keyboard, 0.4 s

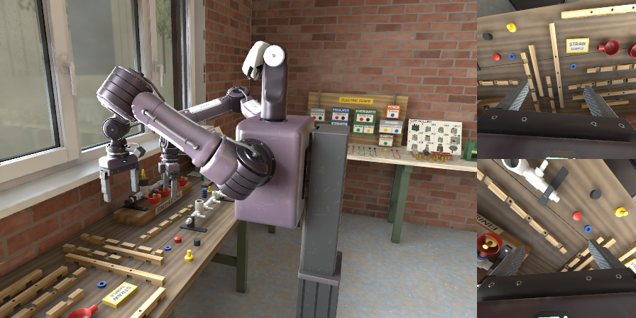R -272 491 1282, -5 100 -3, 44 0 -90, 110. L -361 390 984, 0 100 0, -52 0 -85, 96. Base. Camera 692, 1 27 96, 100 -2 0

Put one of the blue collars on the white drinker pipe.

R> a46 f26 s103 k4 j8 x60 L> a29 f61 s82 e36 x14
